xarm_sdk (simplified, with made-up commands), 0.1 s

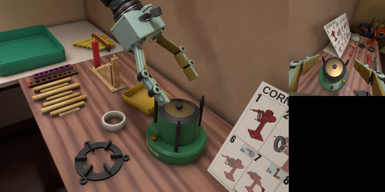R 882 -352 1004, 24 -67 -71, -94 -34 0, 146. Camera 480 -800 1397, 44 69 -58, 84 -54 0
arm.set_servo_cartesian([882.2, -352.1, 1004.3, -180.0, -45.1, -70.0])
arm.set_gripper_position(704)

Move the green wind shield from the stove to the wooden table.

arm.set_servo_cartesian([886.0, -349.8, 961.0, -180.3, -45.4, -69.8])
